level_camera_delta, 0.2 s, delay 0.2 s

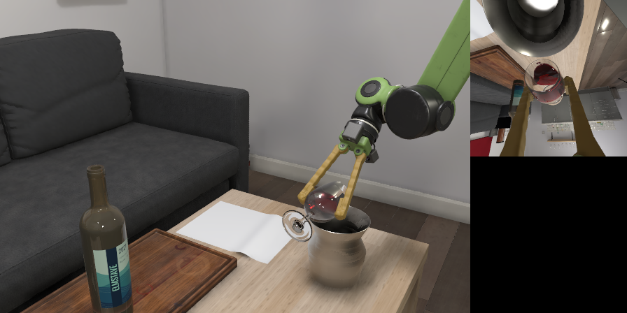R 171 419 807, -51 69 -51, 76 9 -64, 67. Camera 632, 0 37 93, 100 0 0

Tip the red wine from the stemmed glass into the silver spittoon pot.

R500492504482503509490
